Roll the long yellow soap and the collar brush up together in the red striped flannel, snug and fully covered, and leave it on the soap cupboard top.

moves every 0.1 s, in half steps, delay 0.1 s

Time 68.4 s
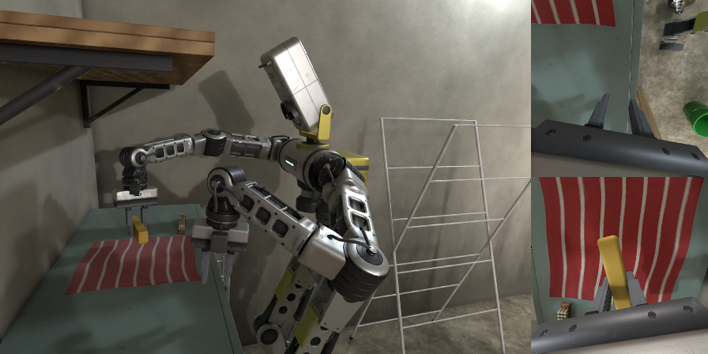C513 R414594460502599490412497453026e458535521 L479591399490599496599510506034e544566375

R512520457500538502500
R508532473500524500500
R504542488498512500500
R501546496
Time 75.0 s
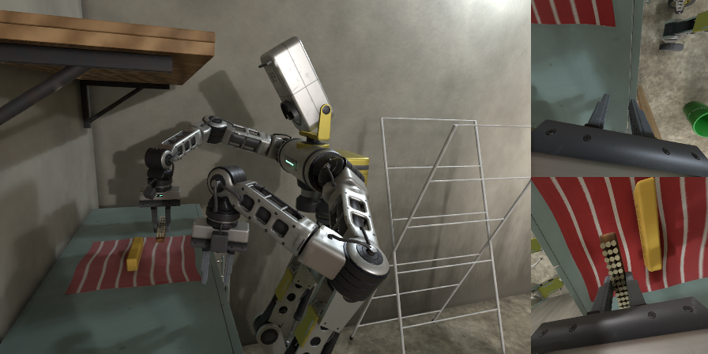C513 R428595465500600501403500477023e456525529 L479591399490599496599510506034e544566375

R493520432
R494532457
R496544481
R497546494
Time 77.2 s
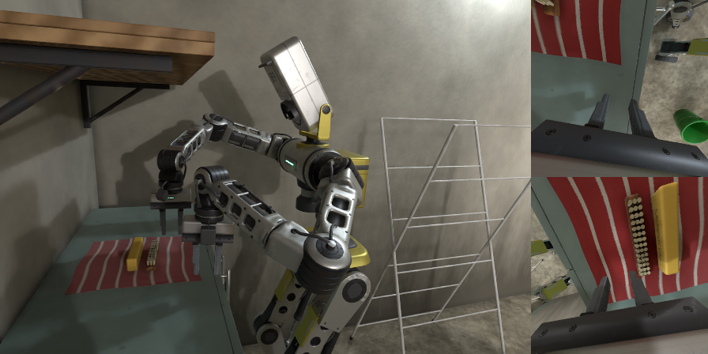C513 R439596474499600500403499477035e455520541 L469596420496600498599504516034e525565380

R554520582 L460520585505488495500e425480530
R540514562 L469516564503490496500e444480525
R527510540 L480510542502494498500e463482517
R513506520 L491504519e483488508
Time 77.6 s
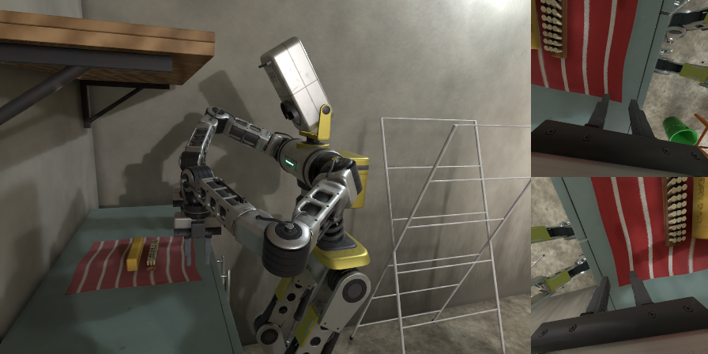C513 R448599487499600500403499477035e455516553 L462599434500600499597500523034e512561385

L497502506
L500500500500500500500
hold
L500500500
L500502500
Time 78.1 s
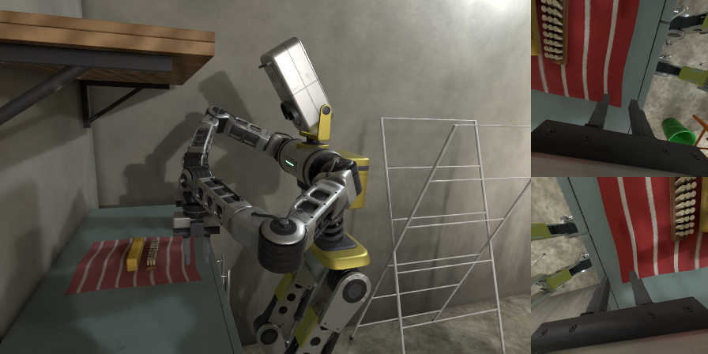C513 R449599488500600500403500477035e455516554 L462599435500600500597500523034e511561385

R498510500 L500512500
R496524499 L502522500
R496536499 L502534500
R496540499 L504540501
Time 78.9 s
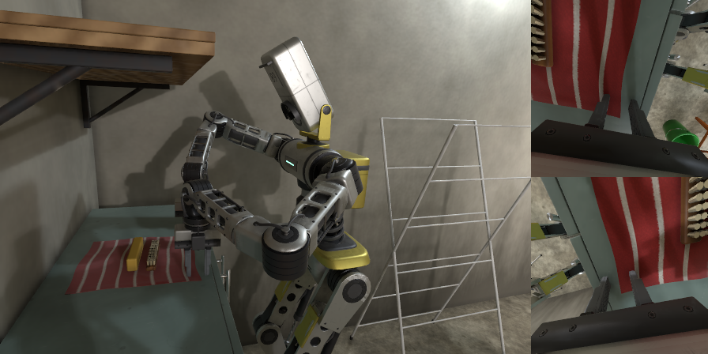C513 R448607488499600500403499477035e453520552 L462608435499600499597501523034e513564385

R500510500500500498465 L500508500500500498466
hold
hold
hold
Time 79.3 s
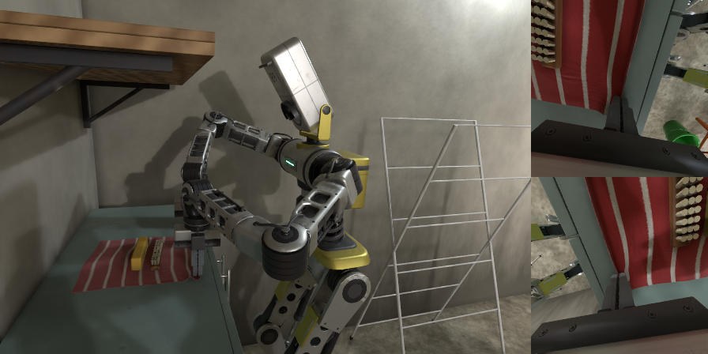C513 R447607488499600499403498477002e453520552 L462607435499600500597501523002e513564385

hold
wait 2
R511506506 L508504501
R523500509 L518498502
R543492512 L535490507
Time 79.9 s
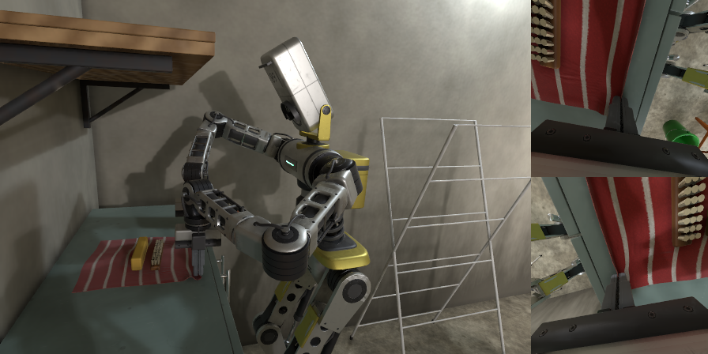C513 R449607488499600499403499477002e454520553 L463607435500600500597501523002e514564385

R560484516 L553484511
R576484520e511468506 L569484515
R578486521e512468502 L576486518
R564488517e510476499 L567488515
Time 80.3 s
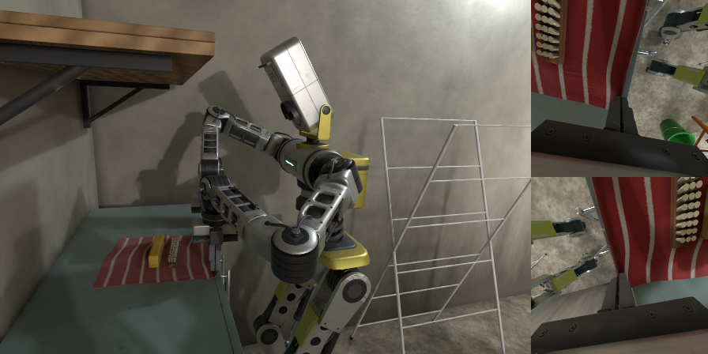C513 R464604492499600500403499477002e456514554 L477604439499600500597501523002e519564382

R543486510e508482501 L543486510
R510474503 L508474503
R478460495 L476460495e482476502
R447450489500500498500 L449452487500500498500e471454502
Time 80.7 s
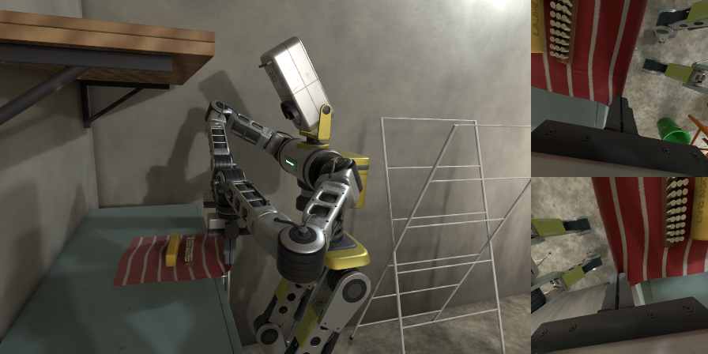C513 R467599493499600500403499477002e457510556 L480599439500600500597500524002e519561381

R429450484 L432450483500500498500e467440504
R418460481503500494500 L418458481501500494500e460448513
R414472478503500490500 L414472478501500492500e457456520
R412490478504500488500 L410488478504500488500e454472528
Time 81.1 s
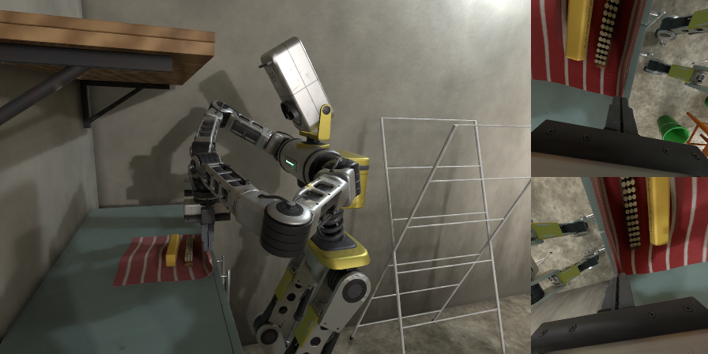C513 R451590489504600501403504477002e457512556 L464590435504600501597496524002e510550384

R410502480504500486500 L410502478504500486500e449482537
R414520480504500484500 L414520478504500484500e446482543
R422534481504500484500 L422534479502500484500
R437544486504500488500 L438542484502500488500
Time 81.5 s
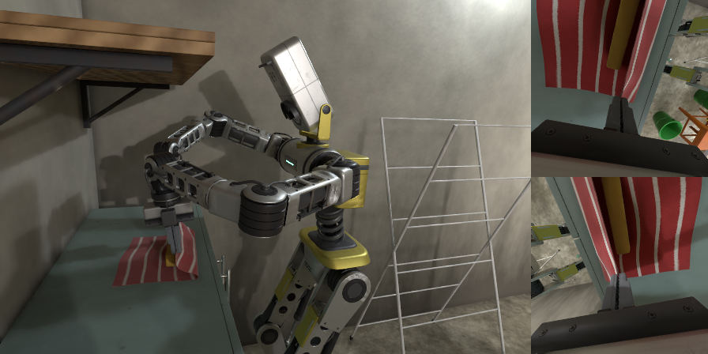C513 R433593484516599504404516477002e453523546 L446593431516599504596484523002e499546393

R455546490503500492500 L457548490501500490500
R476546495501500496500 L479548493
R490542499500500498500 L492544497
R498532500 L498532500500500500500
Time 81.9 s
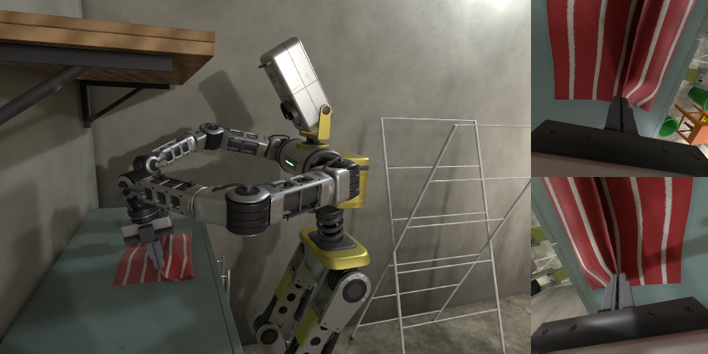C513 R427602483520598504405521477002e452531540 L440602430520598505595479523002e495550398

R500520500 L500522500
R500510502
hold
L500500498
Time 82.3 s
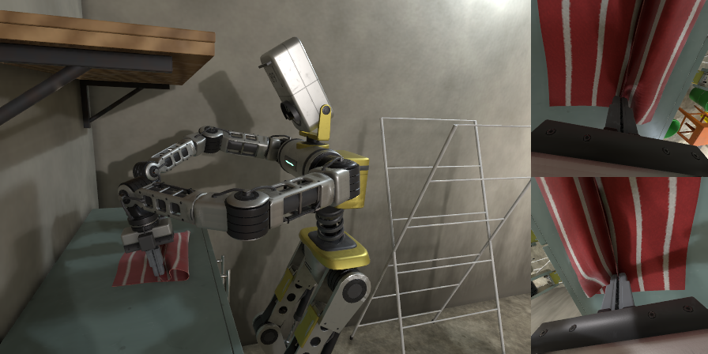C513 R427605483520598505405521477002e452533540 L439605430520598505595479523002e495552398

R500500500
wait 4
R500500500500500500512 L500500500500500500512
hold
hold
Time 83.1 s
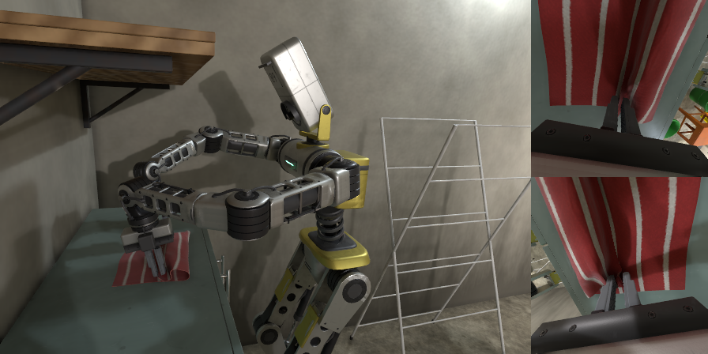C513 R427605483520598505405521477014e452533540 L439605429520598505595480523014e495552398

R500500500
hold
R494502499497500506500 L494502499501500504500
R484502496494500511500 L484502496500500512500
R471500492490500517500 L471502492503500523500
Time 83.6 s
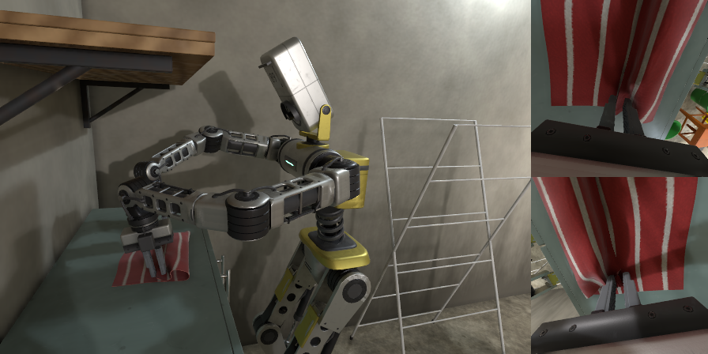C513 R425605483516599503404517477014e452532541 L438605429516599505596483523014e495552397

R457500490483500522520 L457500490504500529520
R445492487481500520500 L445492487507498525500
R435484485482502512500 L435484485510498517500
R430478483485502504500 L431476485511500512500
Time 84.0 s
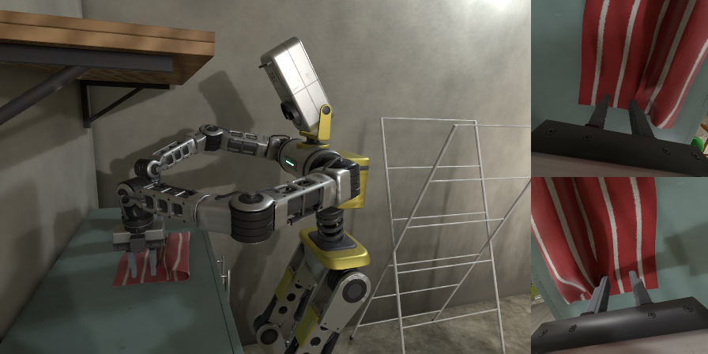C513 R414603480504599490403501477034e451533543 L427604426499599510597499524034e495552397

R432474483488500500500 L431474485509500505500
R445478487492500499500 L443476486508500503500
R463484491494500499500 L461484491506500503500
R480492495 L480492495
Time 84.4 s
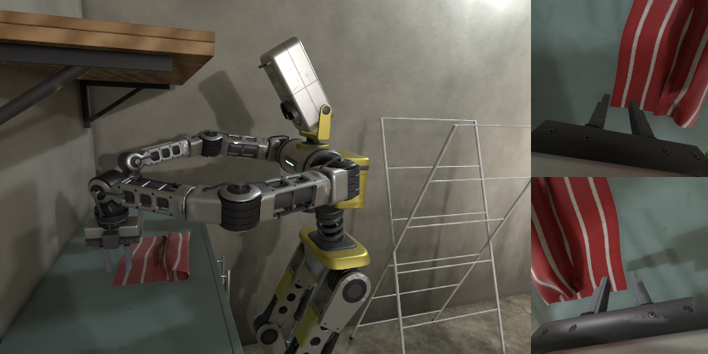C513 R402599477504599484403500477034e452537535 L415599424496599516597500524034e489549406

hold
L498498500500500500500
L500500498
hold
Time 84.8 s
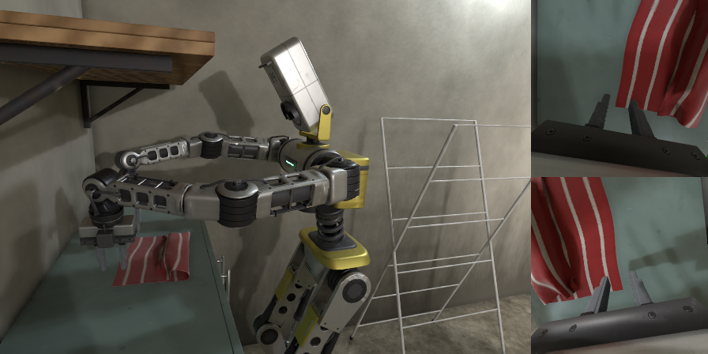C513 R401599477504598483403500477034e452537534 L414598423496599517597500524034e488549407

L500502500
R500508500 L500510500
R502520500 L500520500
R506534501 L500532500e500508500
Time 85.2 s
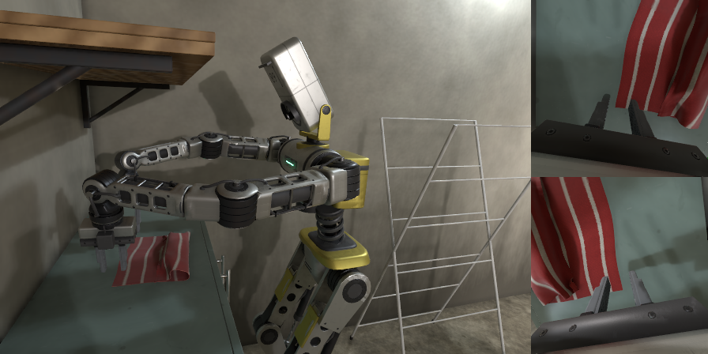C513 R402600477504598483403500477034e452538534 L414601423496599517597500524034e488550407

R508542503 L498542500
R504536501 L500536500
R502524500 L500524500
R500512500 L500510500
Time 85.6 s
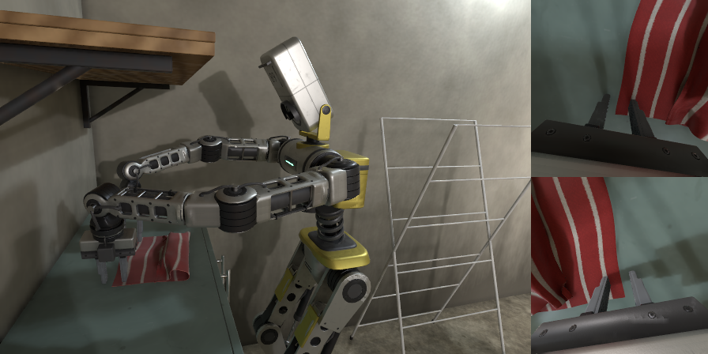C513 R402607477504598483403500477034e452541535 L414607423496599517597500524034e488552407

R500510500
hold
R500510500500500500466 L498508500500500500467
hold
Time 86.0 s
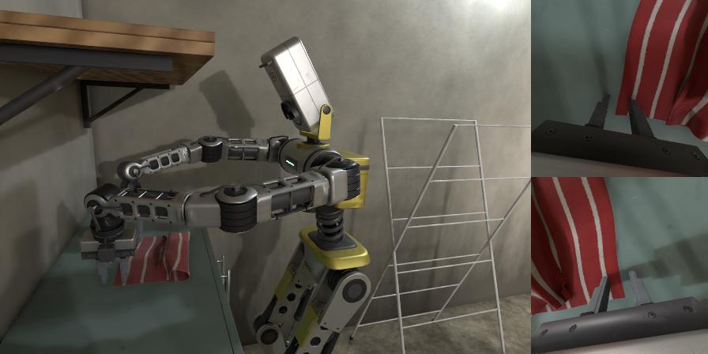C513 R403607477504598483403500477017e452541535 L414607423496599517597500524032e488552408

hold
L498508498
hold
hold
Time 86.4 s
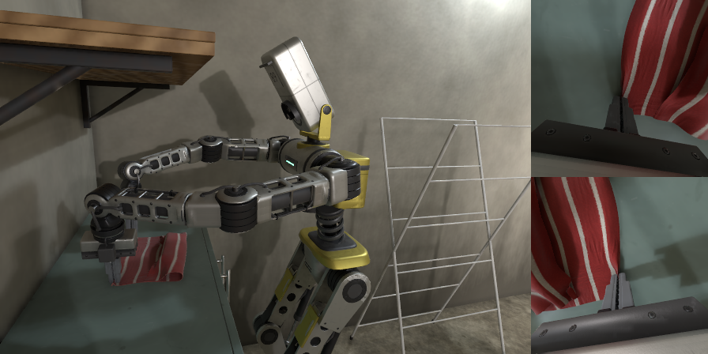C513 R403607477504598483403499477002e452541536 L414607423496598517597500523002e488553408

hold
hold
hold
R504496501 L504496499
R510480503 L510480501
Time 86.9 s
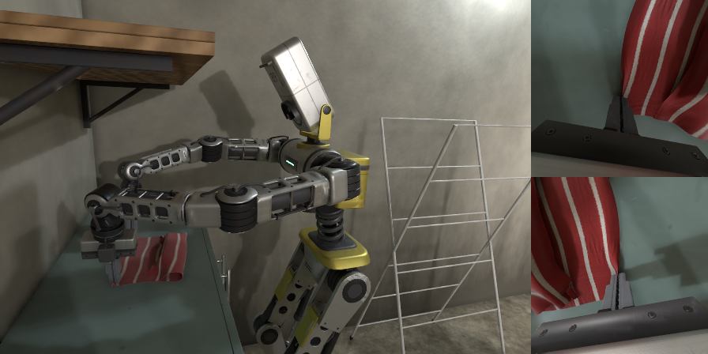C513 R403607477504598483403500477002e452541536 L414607423496599517597500523002e488552407

R520454505500500502500 L520452505500500502500
R531432508499500506500e498436546 L531430508499500506500
R543428510498500512500e504424561 L543426510496500512500
R553434513496500518500e509424570 L555436511496500518500
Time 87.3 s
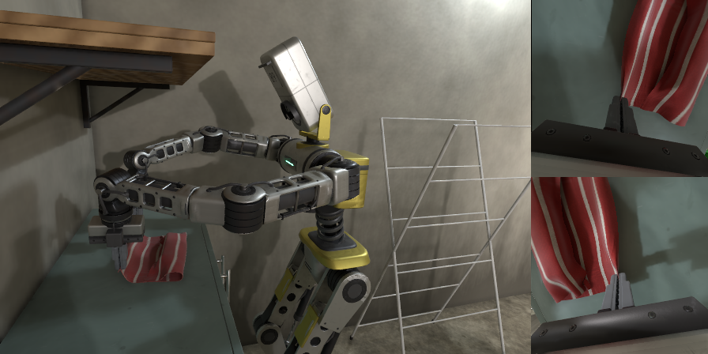C513 R409595479499598482403495477002e452529546 L421595425491598515597505524002e495549398

R562446516495500524500e516426575 L565448515495500524500
R570458517492498529500e525426570 L572458518494500529500
R576474518491498535500e530432561 L576474518491500535500
R580490519491500539500 L578490519491500539500
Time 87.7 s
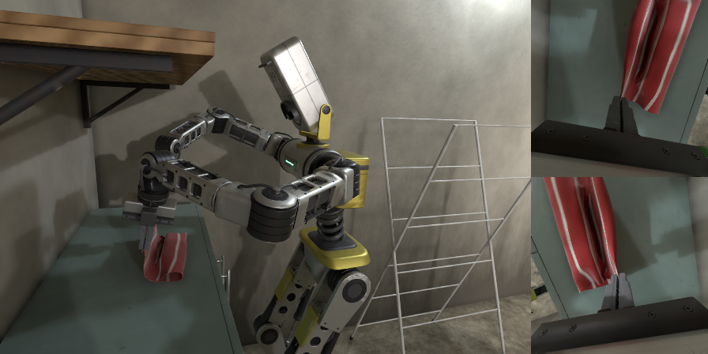C513 R423585482477595477407472478002e457513561 L435585428470595510593527523002e511547383

R578506519490500543500 L576504518490500543500
R574520518490500545500 L572518518490500547500
R567534515492500541500 L564534517490502543500
R553542511491500535500 L555544513491502535500
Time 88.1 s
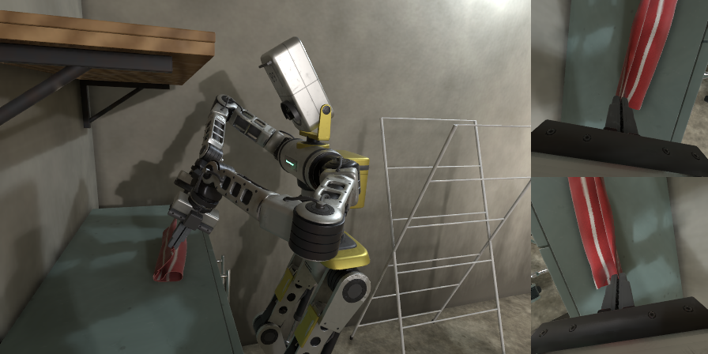C513 R439589486449581471420443480002e461505562 L451589432441581503580557520002e529551375

R533548506493500525500 L535548511495500524500e540518491
R520548503494500515500 L519546507496500516500
R508544501497500510500 L508542503497500510500
R502536500 L504538501497500506500
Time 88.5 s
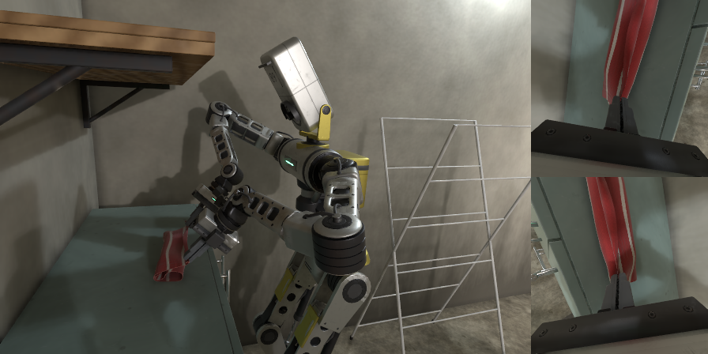C513 R444599487439572467429432483002e456514557 L456598434431572501571568517002e535555374

R500528500499500504500 L500530500
R500518500 L500520500500500502500
R500510500 L500510500
hold
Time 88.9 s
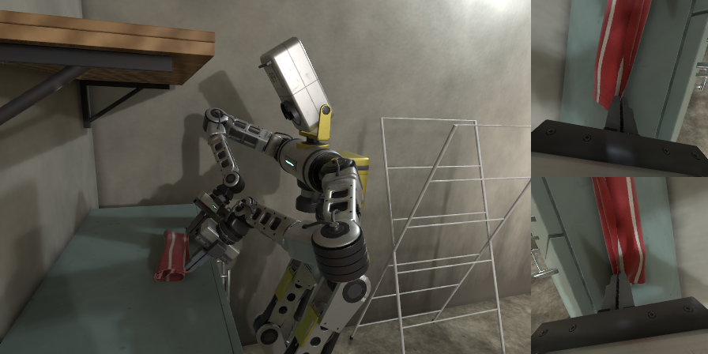C513 R444603487438571467430431483002e454518555 L456603434430571501570569517002e536558374

hold
hold
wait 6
R500500500500500500510 L500500500500500500510
hold
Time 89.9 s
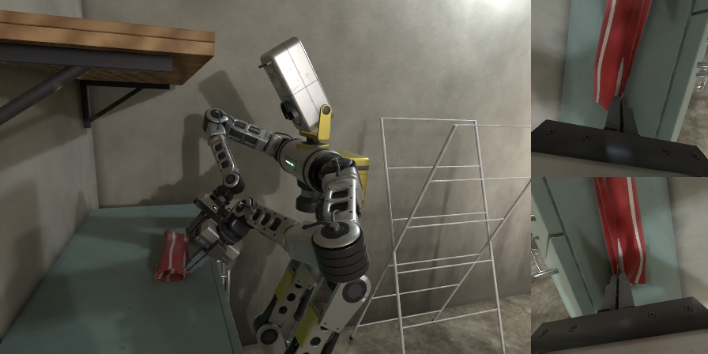C513 R444603487438571467430431483012e454518555 L456603434430571501570569517002e536558374

hold
hold
hold
hold
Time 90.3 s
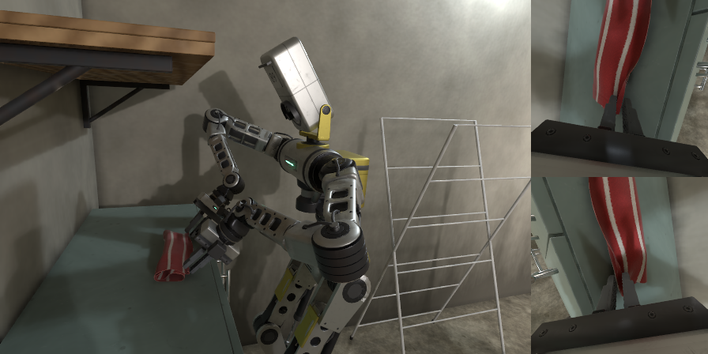C513 R444603487438571467430431483012e454518555 L456603434430571500570569517012e536558374

R504500501501500496500 L504502501500500498500
R510504501503500490500 L510504501503500490500
R518504504505500478500 L518504504505500476500
R525502507509500463500e506490533 L526502505509500463500
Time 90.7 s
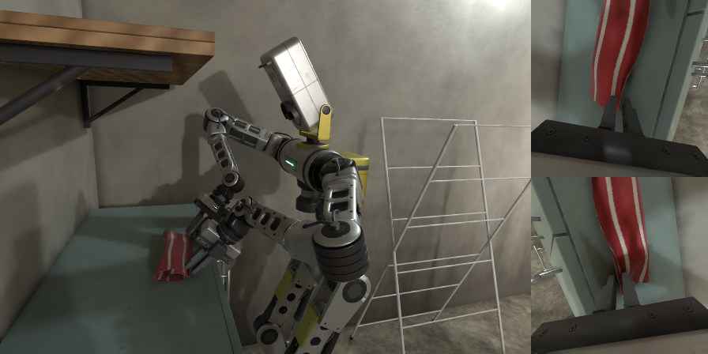C513 R446604488444576469425437481012e455517556 L458604434436577502575563519012e535557374

R527490510512500453500e511480538 L529490508510500455500
R525472507513500449500e515478540 L525472507513500449500
R516452502511502451540e513486540 L516454504513500449540
R502438498510502453540e510492534 L502438502512500453540
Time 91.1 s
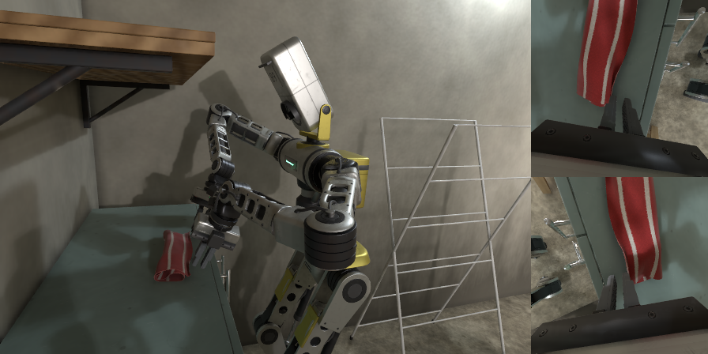C513 R451598489473593476408468478021e457513565 L463598435466593509592532523017e529551375

R490428497510500459540 L490426499510500459540
R484424496509498465529 L482424498509502465532
R484432496506498471500 L480430497508502473500
R486450496505498478500 L484450498505500480500
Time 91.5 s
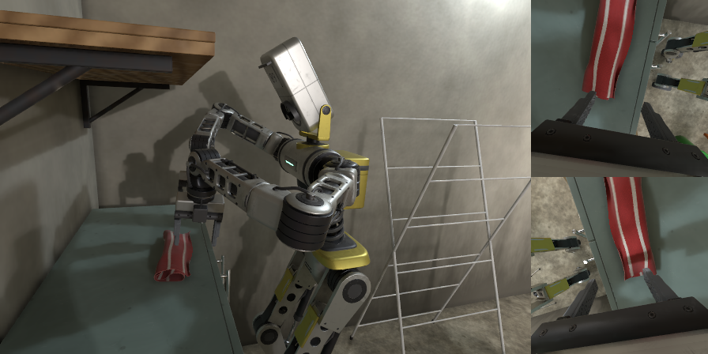C513 R447582488499598482403494477080e458512568 L460582434491598516597505523080e517545379

R492472497504500488500 L490470499502500488500
R498488498 L496488499
hold
R500500500500500500500
